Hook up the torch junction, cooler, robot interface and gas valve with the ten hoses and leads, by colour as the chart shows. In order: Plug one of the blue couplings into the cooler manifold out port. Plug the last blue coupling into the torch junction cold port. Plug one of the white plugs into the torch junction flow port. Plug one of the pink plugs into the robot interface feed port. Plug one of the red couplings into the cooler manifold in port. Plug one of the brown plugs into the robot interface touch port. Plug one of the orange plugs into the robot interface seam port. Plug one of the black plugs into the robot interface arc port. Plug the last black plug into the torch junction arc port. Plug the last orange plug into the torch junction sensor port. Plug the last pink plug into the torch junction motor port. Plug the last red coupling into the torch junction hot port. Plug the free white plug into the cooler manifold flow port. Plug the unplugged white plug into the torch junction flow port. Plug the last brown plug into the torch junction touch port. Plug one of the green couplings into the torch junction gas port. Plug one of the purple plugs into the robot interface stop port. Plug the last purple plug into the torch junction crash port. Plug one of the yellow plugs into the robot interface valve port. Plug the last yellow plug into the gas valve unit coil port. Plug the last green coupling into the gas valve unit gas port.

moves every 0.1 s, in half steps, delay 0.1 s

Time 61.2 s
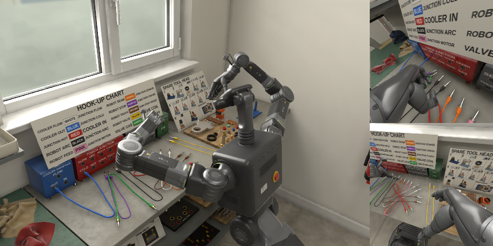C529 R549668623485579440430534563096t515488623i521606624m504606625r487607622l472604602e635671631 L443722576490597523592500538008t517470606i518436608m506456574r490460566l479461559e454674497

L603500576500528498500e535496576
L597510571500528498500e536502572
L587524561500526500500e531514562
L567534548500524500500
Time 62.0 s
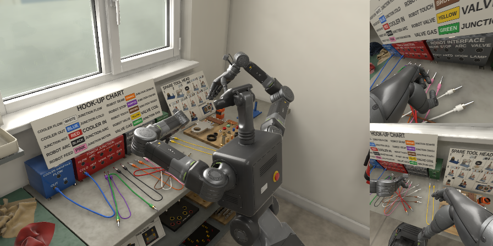C529 R549668624485579440430534563096t515488623i521606624m504606625r487607622l472604602e635670631 L474731599498597523600500506008t517470606i518436608m506456574r490460566l479461559e464676519

L504506499
hold
L500498498
hold
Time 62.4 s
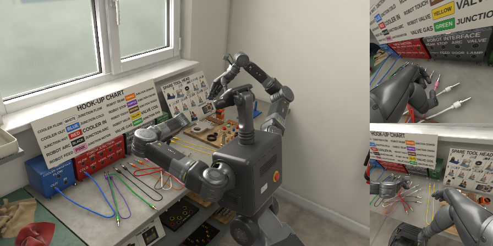C529 R549668623485579440430534563096t515488623i521606624m504606625r487607622l472604602e635670631 L475733600499597523600500504008t517470606i518436608m506456574r490460566l479461559e464677520

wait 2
L500508502500506500500
L499522506500512500500
L499542515500522500500
L499554521500528500500
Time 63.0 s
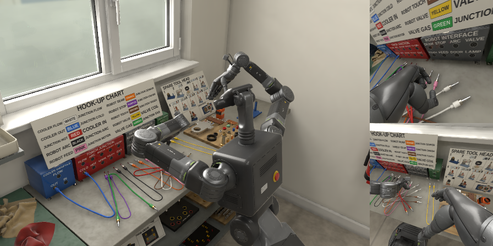C529 R549668623485579440430534563096t515488623i521606624m504606625r487607622l472604602e635670631 L475735600500597522600500500008t517470606i518436608m506456574r490460566l479461559e464678520

L500558518500528500500
L499554515502522500500
L500542508502512500500
L500532502
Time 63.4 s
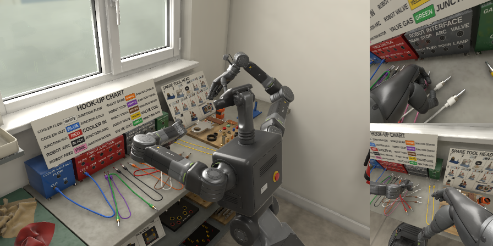C529 R549668624485579440430534563096t515488623i521606624m504606625r487607622l472604602e635670631 L475746604504597522599500483008t517470606i518436608m506456574r490460566l479461559e463684520

L501522498
L501514498
hold
L500502498
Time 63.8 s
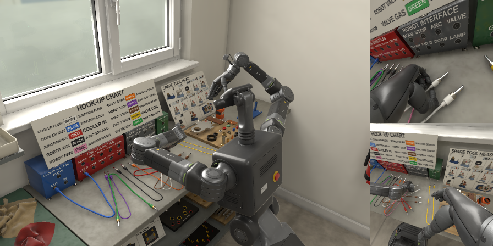C529 R549668623485579440430534563096t515488623i521606624m504606625r487607622l472604602e635670631 L475751605504597522598500481008t517470606i518436608m506456574r490460566l479461559e463687520

hold
hold
hold
hold
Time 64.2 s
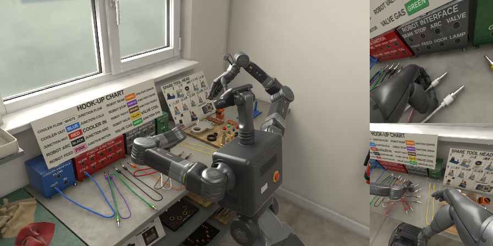C529 R549668623485579440430534563096t515488623i521606624m504606625r487607622l472604602e635670631 L475752605504597522598501481008t517470606i518436608m506456574r490460566l479461559e463687520

hold
hold
Lm499500501
hold
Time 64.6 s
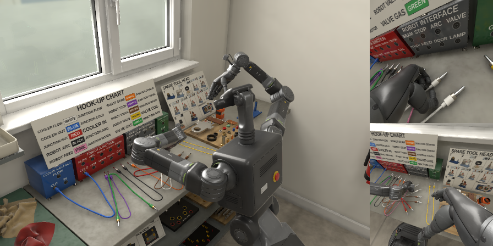C529 R549668623485579440430534563096t515488623i521606624m504606625r487607622l472604602e635670631 L475752605504597522598501482008t517470606i518436608m506456574r490460566l479461559e463687520

L501498496500492498500
L501496496500482500500
L501494498500474500500
L501492498502472500500
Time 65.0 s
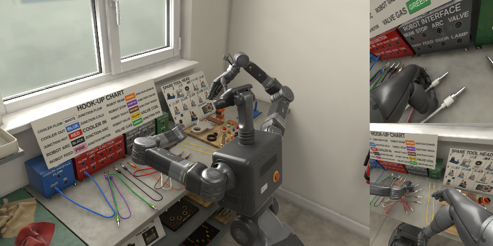C529 R549668623485579440430534563096t515488623i521606624m504606625r487607622l472604602e635670631 L475752605503597522599500487008t517469607i518436608m506457575r490460566l479461559e464687521

L501492498502474500500m501500500
L501494498500480500500
hold
L500496498500496500500
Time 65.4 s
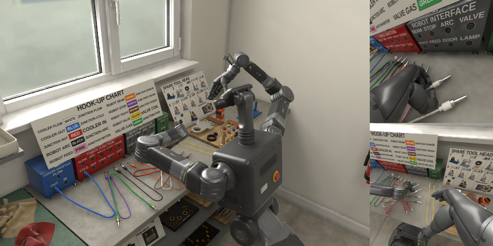C529 R549668624485579440430534563096t515488623i521606624m504606625r487607622l472604602e635670631 L475751605499597523600500502008t517469607i518436608m506457575r490460566l479461559e467688525

hold
hold
hold
Lt500497500i500503500
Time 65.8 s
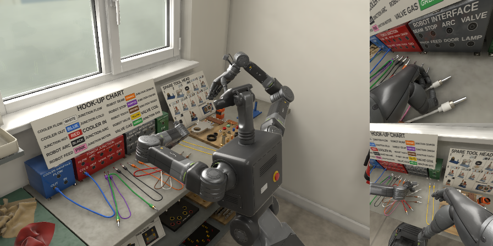C529 R549668623485579440430534563096t515488623i521606624m504606625r487607622l472604602e635670631 L475751605499597523600500505008t517469607i518436608m507457575r490460566l479461559e467688526

Lt500495500i500505500
Li501505500
Li501505500
Li501505500
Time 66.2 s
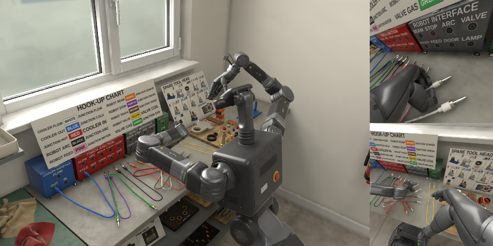C529 R549668623485579440430534563096t515488623i521606624m504606625r487607622l472604602e635670631 L475751605499597523600500505002t517465607i518440608m507457575r490460566l479461559e467688526

Lt500499500i500505500
Lt500498500i500505500
Lt500497500i500505500
Lt500501499i500501499
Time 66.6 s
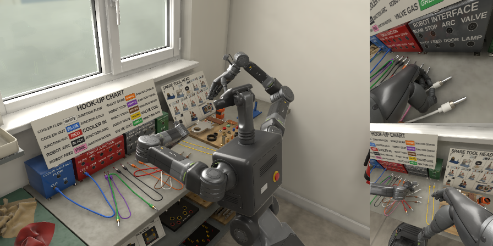C529 R549668623485579440430534563096t515488623i521606624m504606625r487607622l472604602e635670631 L475751605499597523600500505000t517464607i519445608m507457575r490460566l479461559e467687525

Lt501490493i502510492m500500498r500500499l500500499
Lt503481486i505518485m500500497r500500497l500500497
Lt504475482i505522481m500500497
L501494498m500500497r500500497
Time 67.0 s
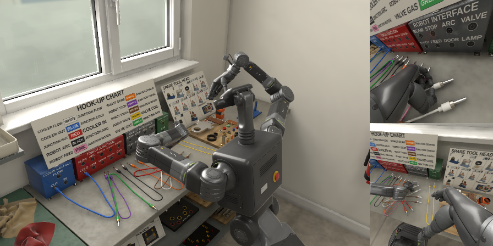C529 R549668624485579440430534563096t515488623i521606624m504606625r487607622l472604602e635670631 L475751605499597523600500505000t518464606i522446608m507457573r490460565l479461558e467688525

L501486498t504475482i505524480m500500497r500500497l501499498
L501472496m500500497l501499498
L500450492t504474481m500500497r500500497l501499498
L499434486i506525478m500500497r500500497l500500498
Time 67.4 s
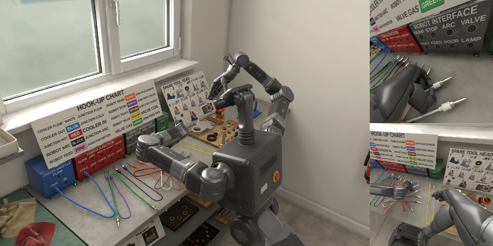C529 R549668624485579440430534563096t515488623i521606624m504606625r487607622l472604602e635670631 L475748605499597523600500505000t517463606i519446609m507456569r490460561l479460555e467686525

L499432486
L501446485t504474480m500500497r500499497l500500498
L502468491
hold
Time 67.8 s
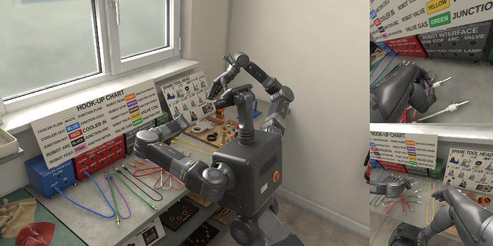C529 R549668623485579440430534563096t515488623i521606624m504606625r487607622l472604602e635670631 L475737603499597523600500505000t517462606i519446609m507456566r490459558l479460553e466680523

Lt505474480m500499498r499499499l500499499
hold
hold
hold
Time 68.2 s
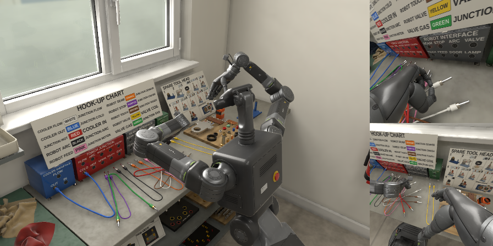C529 R549668624485579440430534563096t515488623i521606624m504606625r487607622l472604602e635670631 L475736602499597523600500505000t517462606i519446609m507456563r490458556l478459551e466679523

hold
hold
L489494488500496500500
L477492475500492500500
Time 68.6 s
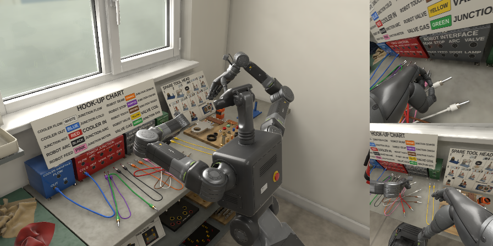C529 R549668624485579440430534563096t515488623i521606624m504606625r487607622l472604602e635670631 L475736602499597523600500505000t517462606i519446609m507455563r490458556l478459551e466679523

L456488455500484500500
L440486440500478500500
L420482423498470499500
L409480411498466499500
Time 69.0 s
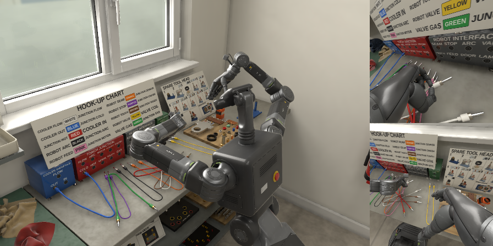C529 R549668624485579440430534563096t515488623i521606624m504606625r487607622l472604602e635670631 L467734595496597522599500515000t517462606i519446609m507455563r490458556l478459551e462678517

L403478404498464499500
L403478406498464500500
L403478406498464500500e479474429
L401478406498464500500e483472430
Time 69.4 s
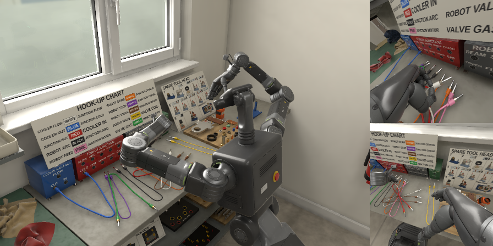C529 R549668623485579440430534563096t515488623i521606624m504606625r487607622l472604602e635670631 L449730578492598520593500537000t517462606i519446609m507455563r490458556l478459551e455676502

L403476406498464499500e486482431
L403478404498464499500e487496435
L404478408498466500500e490498441
L405486412498466500500e493500452
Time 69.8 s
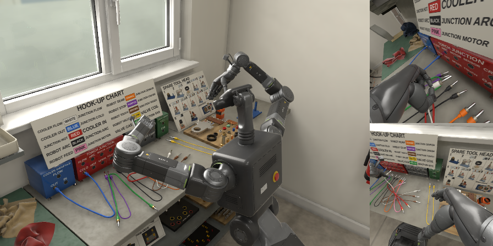C529 R549668623485579440430534563096t515488623i521606624m504606625r487607622l472604602e635670631 L430726560489598516581500559000t517462606i519446609m507455563r490458556l478459551e452673488

L409496427498470500500
L417506444500476500500
L427518462500482500500
L443524479500488500500
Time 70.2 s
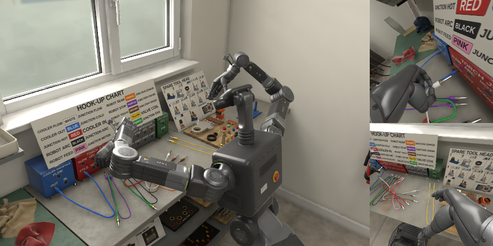C529 R549668623485579440430534563096t515488623i521606624m504606625r487607622l472604602e635671631 L412726545486598513567500574000t517462606i519446609m507455563r490458556l478459551e451674481

L461522491
L477514497
L489506498500498502500
hold
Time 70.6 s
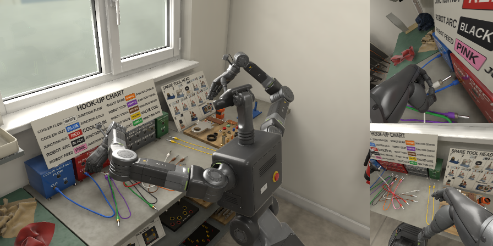C529 R548668623485579440430534563096t515488623i521606624m504606625r487607622l472604602e635671631 L403730543486598512563500577000t517461606i519446609m507455563r490458556l478459551e450676482

L500500498
hold
hold
hold
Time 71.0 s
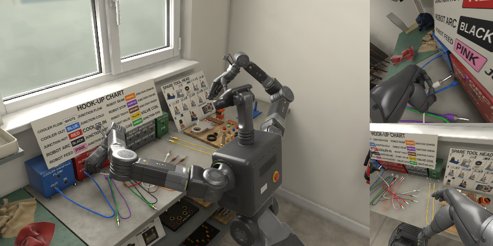C529 R549668623485579440430534563096t515488623i521606624m504606625r487607622l472604602e635671631 L402731543485598512563500578000t517461606i519446609m507455563r490458556l478459551e450677482

hold
hold
hold
hold
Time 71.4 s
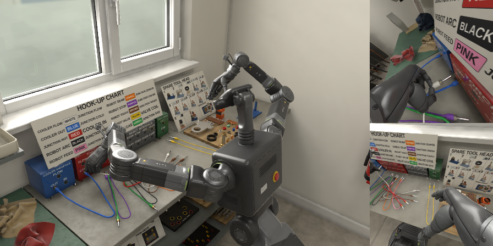C529 R549668623485579440430534563096t515488623i521606624m504606625r487607622l472604602e635671631 L402731543485598512563500578000t517461606i519446609m507455563r490458556l478459551e450677482

hold
hold
hold
hold
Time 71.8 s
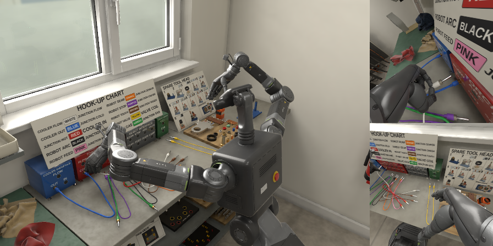C529 R549668623485579440430534563096t515488623i521606624m504606625r487607622l472604602e635671631 L402731543485598512563500578000t517461606i519446609m507455563r490458556l478459551e450677482

hold
hold
L496498501500504498500
L491500504500506498500
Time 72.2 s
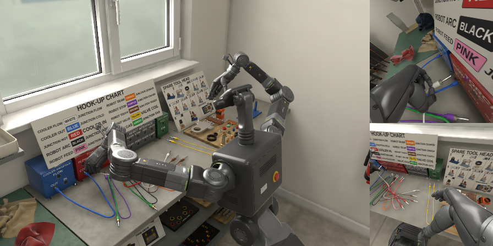C529 R549668623485579440430534563096t515488623i521606624m504606625r487607622l472604602e635671631 L402731543485598512563500578000t517462606i519446609m507455563r490458556l478459551e450677482

L486500510498508499500
L482502511498506499500
L484500510
L488500509500502500500
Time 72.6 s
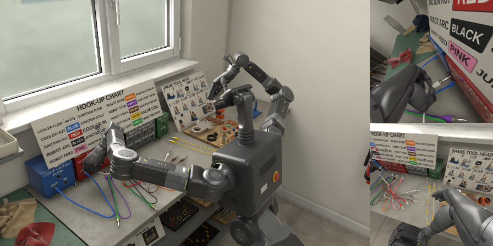C529 R549668623485579440430534563096t515488623i521606624m504606625r487607622l472604602e635671631 L400731545487598511566500575000t517462606i519446609m507455563r490458556l478459551e450677484

L490498509
L490498509
L489498507
L493498504
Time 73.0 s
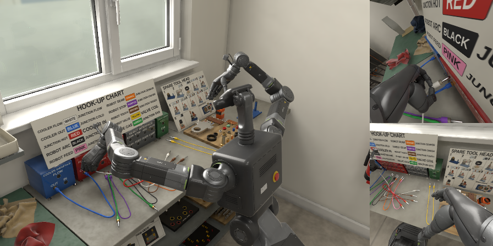C529 R549668623485579440430534563096t515488623i521606624m504606625r487607622l472604602e635671631 L397731547487598511567500575000t517462606i519446609m507455563r490458556l478459551e451678487

hold
hold
hold
hold
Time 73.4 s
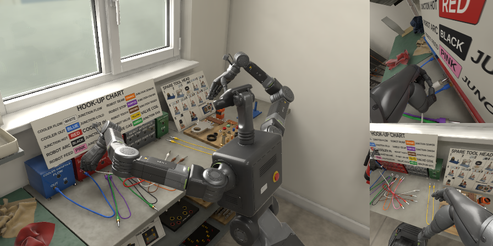C529 R549668623485579440430534563096t515488623i521606624m504606625r487607622l472604602e635671631 L396731547487598511567500575000t517462606i519446609m507455563r490458556l478459551e451678488

hold
hold
hold
hold
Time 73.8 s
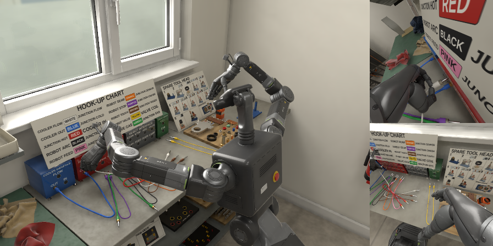C529 R549668623485579440430534563096t515488623i521606624m504606625r487607622l472604602e635671631 L396731547487598511567500575000t517462606i519446609m507455563r490458556l478459551e451678488

hold
hold
hold
hold
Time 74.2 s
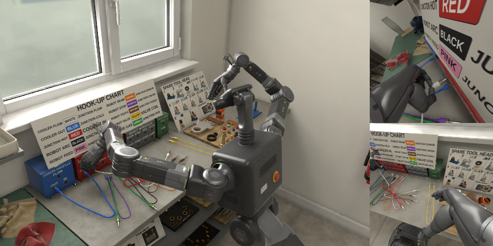C529 R549668623485579440430534563096t515488623i521606624m504606625r487607622l472604602e635671631 L396731547487598511567500575000t517462606i519446609m507455563r490458556l478459551e451678488

hold
hold
hold
hold
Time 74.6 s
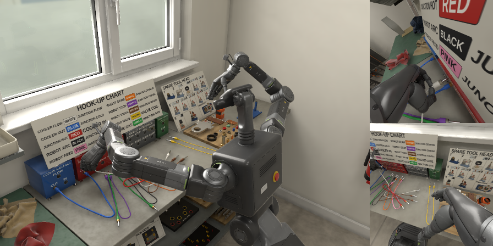C529 R549668623485579440430534563096t515488623i521606624m504606625r487607622l472604602e635671631 L396731547487598511567500575000t517462606i519446609m507455563r490458556l478459551e451678488

hold
L496496501
L493496504502498500500
L489496507
